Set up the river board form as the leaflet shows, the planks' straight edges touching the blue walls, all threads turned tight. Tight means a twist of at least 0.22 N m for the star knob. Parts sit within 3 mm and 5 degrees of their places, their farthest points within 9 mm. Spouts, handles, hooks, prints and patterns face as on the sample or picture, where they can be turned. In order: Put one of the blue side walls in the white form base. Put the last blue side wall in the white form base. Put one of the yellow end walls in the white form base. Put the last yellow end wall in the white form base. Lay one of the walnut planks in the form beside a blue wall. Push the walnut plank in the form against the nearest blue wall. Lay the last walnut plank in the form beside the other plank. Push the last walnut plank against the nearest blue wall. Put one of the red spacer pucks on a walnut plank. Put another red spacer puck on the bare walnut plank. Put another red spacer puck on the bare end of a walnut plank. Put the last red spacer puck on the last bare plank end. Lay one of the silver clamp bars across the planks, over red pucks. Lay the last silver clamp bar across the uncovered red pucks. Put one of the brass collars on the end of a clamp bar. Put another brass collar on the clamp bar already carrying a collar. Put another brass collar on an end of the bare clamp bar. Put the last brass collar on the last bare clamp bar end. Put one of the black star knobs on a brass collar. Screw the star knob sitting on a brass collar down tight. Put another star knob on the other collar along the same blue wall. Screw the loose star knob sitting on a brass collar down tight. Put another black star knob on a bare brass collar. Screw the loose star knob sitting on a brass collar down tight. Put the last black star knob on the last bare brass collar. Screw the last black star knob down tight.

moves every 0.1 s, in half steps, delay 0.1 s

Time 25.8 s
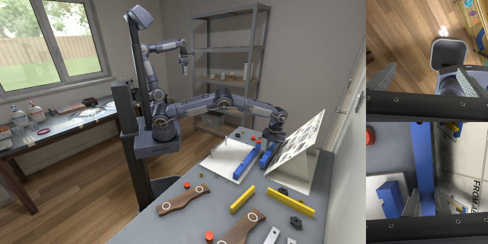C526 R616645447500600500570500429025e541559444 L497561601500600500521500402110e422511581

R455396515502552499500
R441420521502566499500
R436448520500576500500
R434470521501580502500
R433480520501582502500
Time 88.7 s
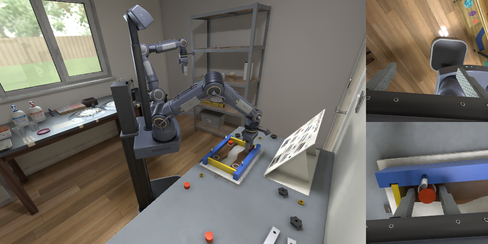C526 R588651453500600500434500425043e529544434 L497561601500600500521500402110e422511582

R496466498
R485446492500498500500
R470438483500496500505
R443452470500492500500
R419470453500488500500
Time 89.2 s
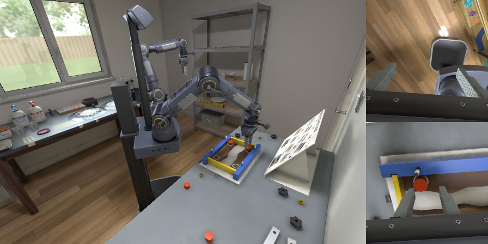C526 R582639449501600500436501423048e520534431 L497561601500600500521500402110e422511582

R401484442500488500500
R396494439500486500500
R394498440500486503500
R393498438500486503500
R396498439500486500500
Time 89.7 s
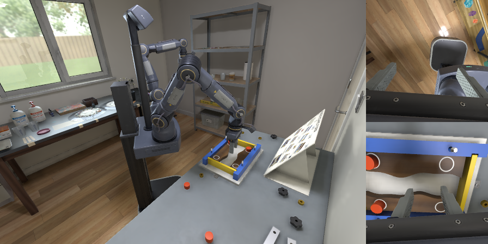C526 R554637433500600500447500415048e499523424 L497561601500600500521500402110e422511582

R393500438500486500500
R393500438500486500500
R396498439498486501500
R397498440498486501500
R394500440501486502500
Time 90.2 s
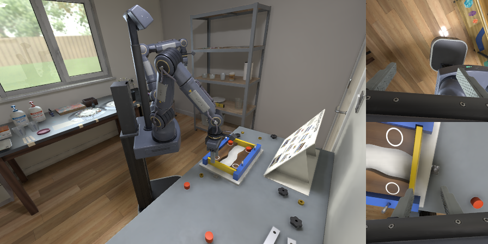C526 R525637416501600500458500409048e480515425 L497561601500600500521500402110e422511582

R394502440501486502500
R396504439498486501500
R404514442498486501500
R412528448500486500500
R438548463500490500500
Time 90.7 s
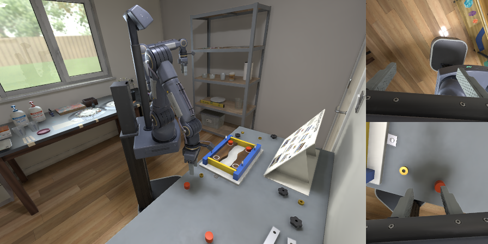C526 R498641400501600501470501405048e474513427 L497561601500600500521500402110e422511582

R464564478498494501500
R481558490e522534445
R495536497
R498516501
hold
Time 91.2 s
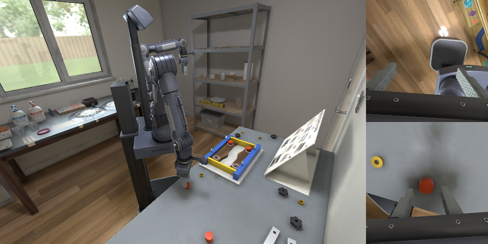C526 R493653397500600500472500404048e479520416 L497561601500600500521500402110e422511582

hold
hold
R500512500
R500526500
R500532500
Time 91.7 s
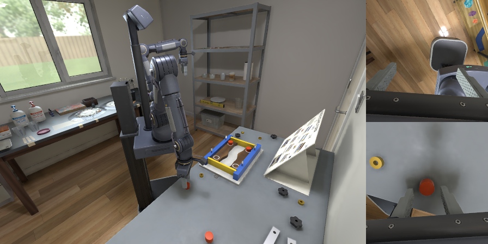C526 R494656397500600500472500404048e480522414 L497561601500600500521500402110e422511582

R498528501500500500460
R498518501500500500460
R500506500500500500460
hold
R498500501
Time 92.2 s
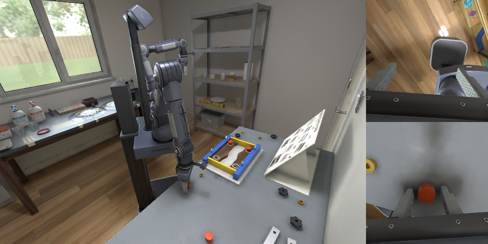C526 R494660397500600500472500404030e483525410 L497561601500600500521500402110e422511582

R498500501500500500463
hold
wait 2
R500484503
R503464503
R508434504500502500500
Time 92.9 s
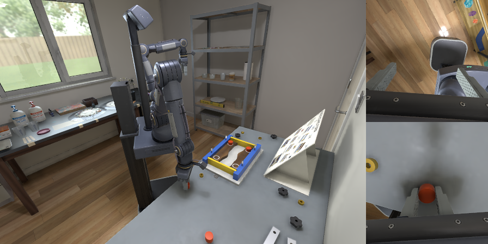C526 R494658397500600500472500404028e481522413 L497561601500600500521500402110e422511582

R516408510500504500500
R531404524500508500500
R545412538500512500500
R562440555502518499500
R578468571502522499500
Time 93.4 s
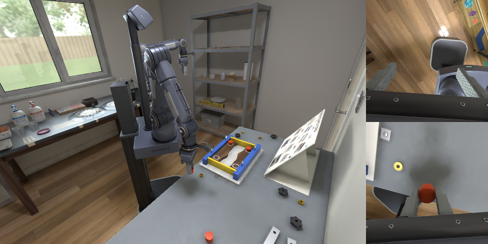C526 R502635404500600500465500406028e470511433 L497561601500600500521500402110e422511582

R586488584500524500500
R586498590500526500500
R584502591502526499500
R584502594502526499500
R574506582502524499500
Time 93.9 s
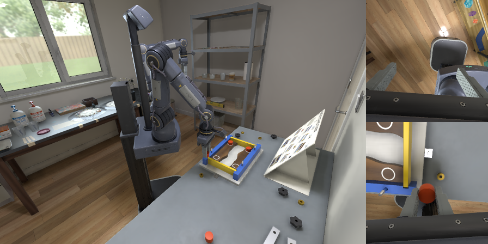C526 R526633427500600499445499417028e478514427 L497561601500600500521500402110e422511582

R561516569502520499500
R539536546502514499500
R519554526502508499500e563532478
R508552509
R501536502
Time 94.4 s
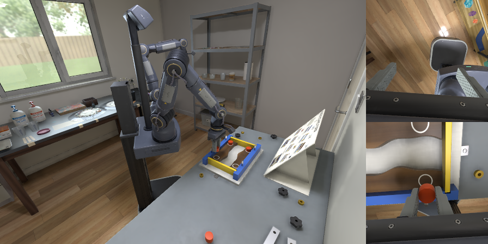C526 R538643441500600500434500425028e495521422 L497561601500600500521500402110e422511582

R497518500
hold
hold
hold
R500502500
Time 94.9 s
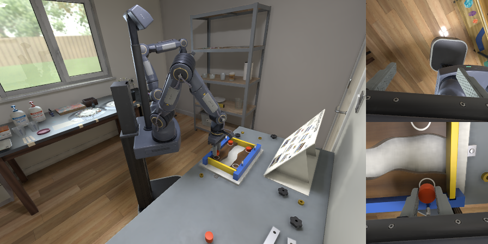C526 R538645441500600500434500425028e497522422 L497561601500600500521500402110e422511582

R500506500
R498518501
R497528500
R497524500
R497512500500500500515
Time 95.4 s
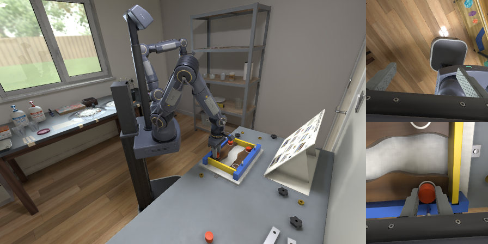C526 R538651441500600500434500425028e502525422 L497561601500600500521500402110e422511582

R497504500
hold
hold
hold
hold
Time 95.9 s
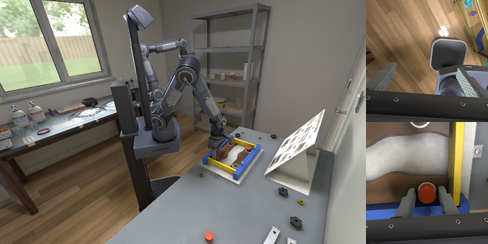C526 R538651441500600500434500425043e502526422 L497561601500600500521500402110e422511582

hold
hold
R499484498
R497468497
R495450488
R491440471500502500505
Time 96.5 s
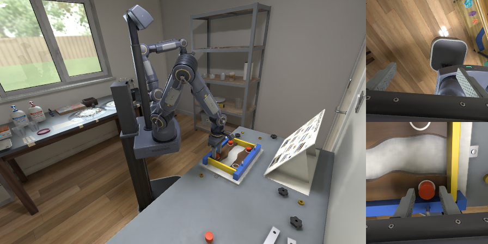C526 R537643439500600500434500425043e496522422 L497561601500600500521500402110e422511582

R484450440
R476470413
R473488397500502500500
R471496388
R472498385497502500500
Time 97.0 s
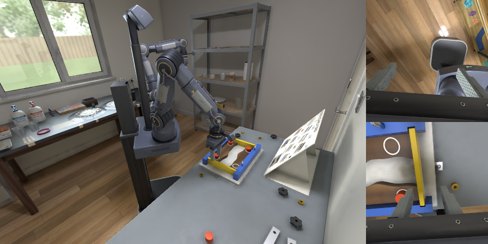C526 R532638416500600501433501426048e483518422 L497561601500600500521500402110e422511582

R472498385497502500500
R472498385500502500500
R470500384500502500500
R470500387500502500500e493520467
R469500385498502501500e493524461
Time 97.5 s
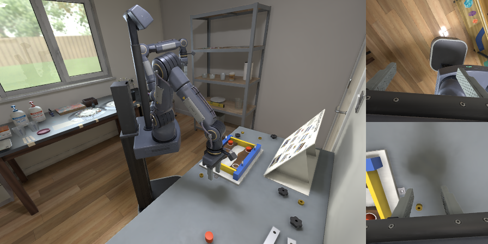C526 R524638385500600501431501428048e481521415 L497561601500600500521500402110e422511582

R470500384498504501500
R473500387
R470500384499502498500
R470504387499502498500
R475514398
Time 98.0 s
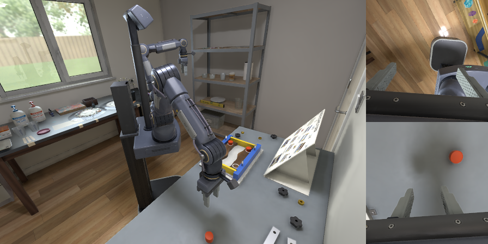C526 R516638353500600501429501430048e481531403 L497561601500600500521500402110e422511582

R478528412498502501500
R483548436
R489562462
R494552484
R497536497
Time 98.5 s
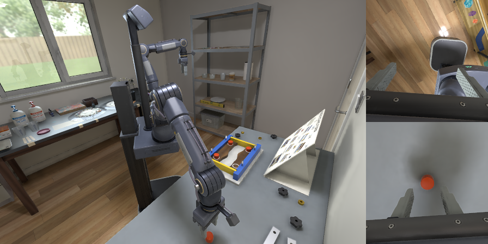C526 R512651337500600501428500430048e483545392 L497561601500600500521500402110e422511582

R498516501
hold
R500498503
hold
hold
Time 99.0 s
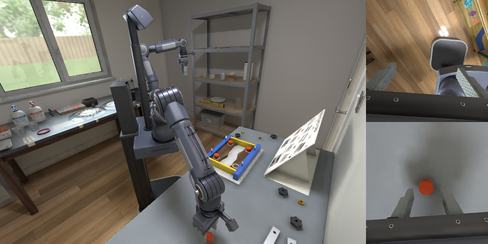C526 R513653337500600500428500430048e483546391 L497561601500600500521500402110e422511582

R498498501
R498504501
R498518501
R500526503499502498500e495518488
R501528502e495518488
R498520501500500500460e501514492
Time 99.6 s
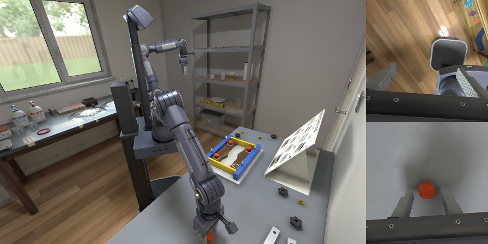C526 R513658337500600500428500431048e483549389 L497561601500600500521500402110e422511582

R500512500500500500460
R500504500500500500460
R500500503500500500460
R500498503500500500470
hold
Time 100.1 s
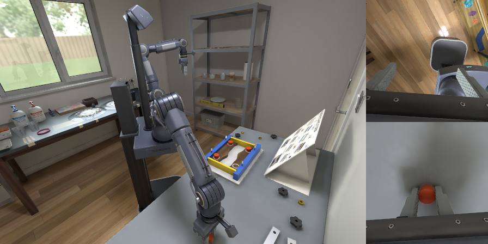C526 R513660337500600500428500431028e483550389 L497561601500600500521500402110e422511582

R498498501
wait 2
R500482503
R501460507
R506428513
R511404522
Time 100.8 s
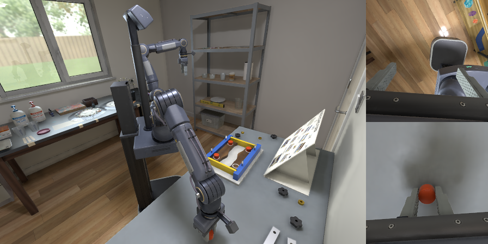C526 R514652338500600500428500431028e482545392 L497561601500600500521500402110e422511582

R522398544500498500500
R534406565
R547434586500498500500
R556456604502498499500
R560478612502496499500
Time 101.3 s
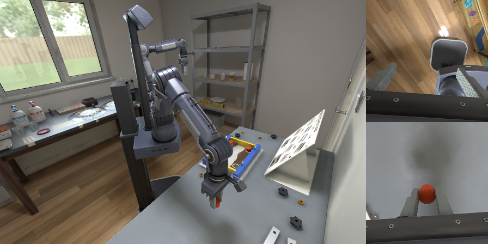C526 R524631358500600500429500430028e483527407 L497561601500600500521500402110e422511582

R561490613
R561496613501496502500
R559498610
R560500612500498500500
R561498610502496499500e516498513
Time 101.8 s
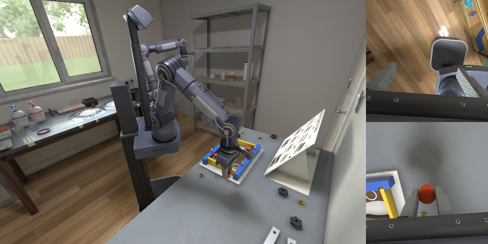C526 R541630388500600500431499428028e487522416 L497561601500600500521500402110e422511582

R563498615502496499500
R560502612
R556510604500498500500
R548522588
R533544561502498499500
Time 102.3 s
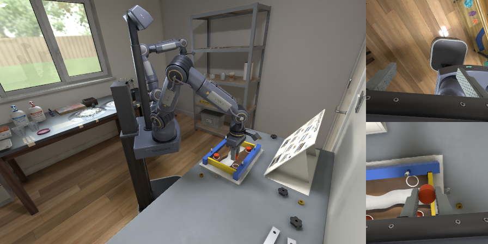C526 R557633417499600500433499426028e497525418 L497561601500600500521500402110e422511582

R518562534
R506558513
R498542504
R496518501
hold
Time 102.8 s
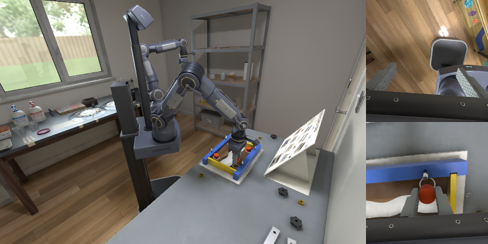C526 R560645422500600500433500425028e505531417 L497561601500600500521500402110e422511582

hold
hold
R499504498
R500510497
R499520498
R498528501
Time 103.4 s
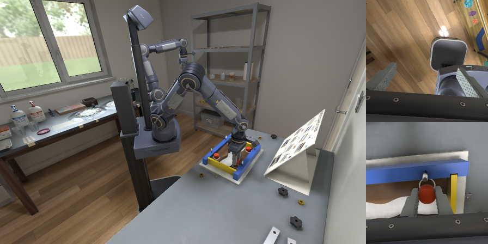C526 R560647422500600500433500425028e507532417 L497561601500600500521500402110e422511582

R498522501e512514493
R500512500499500498515e506508492
hold
hold
hold
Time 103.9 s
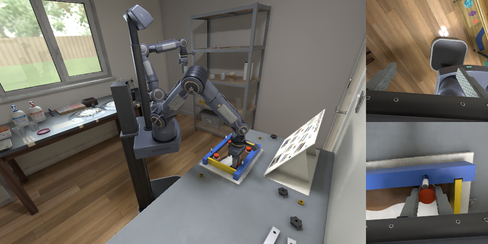C526 R560651422501600500433500425032e508534415 L497561601500600500521500402110e422511582

R497498500
hold
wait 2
R497486500
R497468500
R495446497
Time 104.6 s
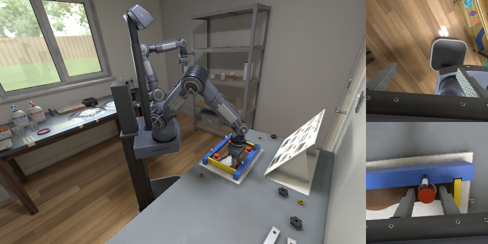C526 R560650421500600500433500425043e507532416 L497561601500600500521500402110e422511582

R494430492500502500500
R489438483500506500500
R481454471500510500500
R469468448500516500500
R458478428500522500500
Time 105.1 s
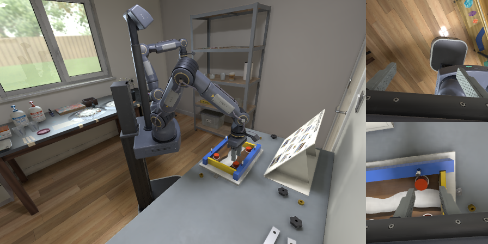C526 R557635416501600500429500429043e496525418 L497561601500600500521500402110e422511582

R454482424500524500500
R458486431500522500500
R470490449500518500500
R481492469500510500500
R491496486500504500500
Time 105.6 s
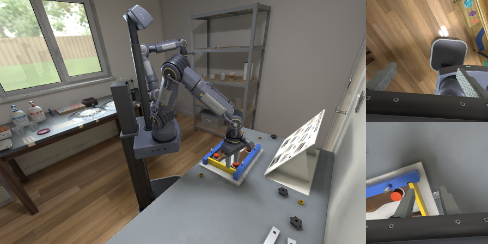C526 R547631399501600500417500444043e490522417 L497561601500600500521500402110e422511582

hold
hold
hold
hold
R497498500 B498498502
B492492509
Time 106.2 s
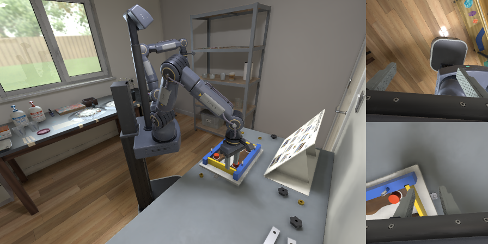C526 R547631398500600500417500445043e489522417 L497561601500600500522500402110e422511581

B483482518
B475473526
B468465533
B463459539
B461456542
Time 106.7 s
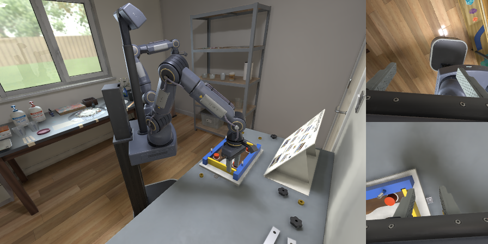C526 R547631391501600500423500436043e488522404 L476561588500600500532500405110e403511560

B458454545
B458453546
B461456543
B464460538
R501500504 B468466533
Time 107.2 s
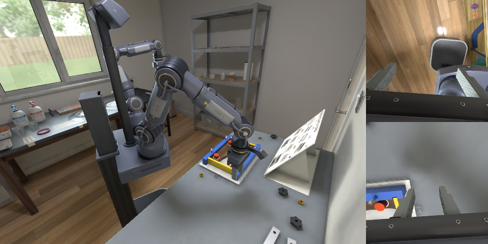C526 R550631381500600500434500425043e489522385 L447560563500600500547500412110e380511525

B475473527
B484482518
B492491509
hold
hold
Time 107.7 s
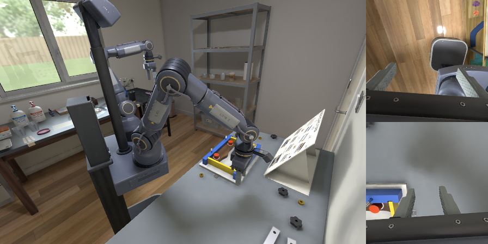C526 R551631378500600500439500421043e491522378 L438561554500600500552500415110e373511511

hold
hold
hold
hold
hold
R502496490500506500500
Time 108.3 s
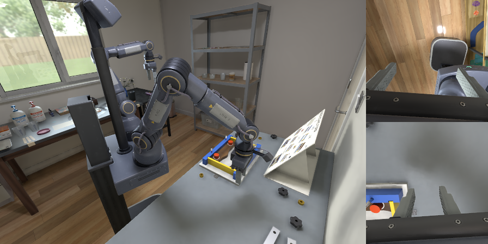C526 R551631378500600500439500421043e491522378 L438561554500600500552500415110e373511512

R508494475500516500500
R514492452500532500500
R522490429500546500500
R529490410500558500500
R534490398500566500500
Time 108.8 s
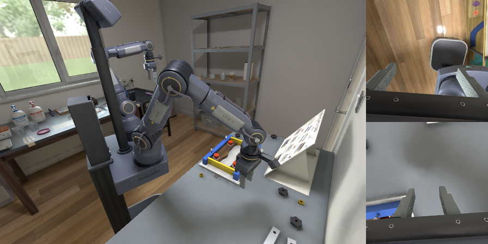C526 R556629366500600500419500441043e494525375 L438561554500600500552500415110e373511512

R536488391500570500500
R538486390500572500500
R537488388499574498500
R536496391499572498500e538560465
R533514399499566498500e540574461
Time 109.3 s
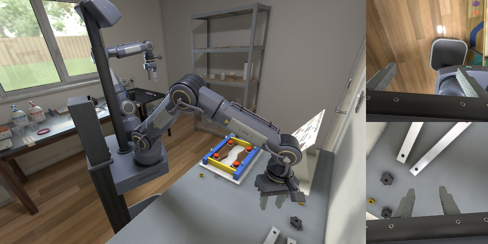C526 R567627333500600500401500512043e504538368 L438561554500600500552500415110e373511512

R530536412499558498500
R523564434499544498500
R515586453499530498500
R508594469499520498500
R504584483499510498500
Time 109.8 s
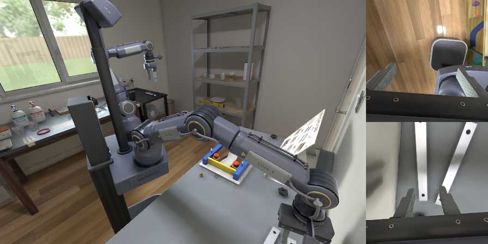C526 R573643317500600501412499547043e514561360 L438561554500600500552500415110e373511512

R502562493
R500536500
R498512501
R497504500500500500500
R497498500
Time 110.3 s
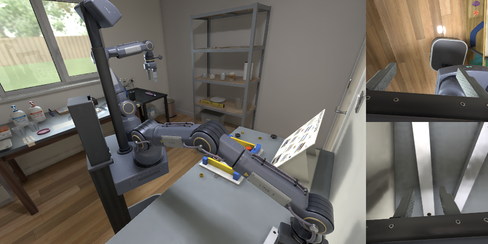C526 R574656315500600500413500550043e515567359 L438561554500600500552500415110e374511512

hold
R498498501
R498506501
R498516501
R498520501
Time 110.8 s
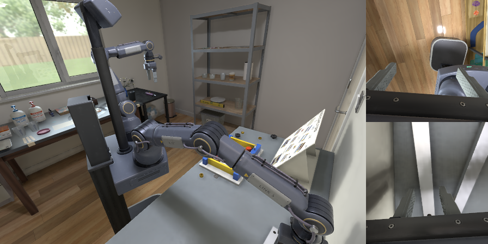C526 R574657315500600500413500550043e516568359 L438561554500600500552500415110e374511512

R498518501500500500460
R498512501500500500460
R498504501499500498460
hold
R497498500500500500469
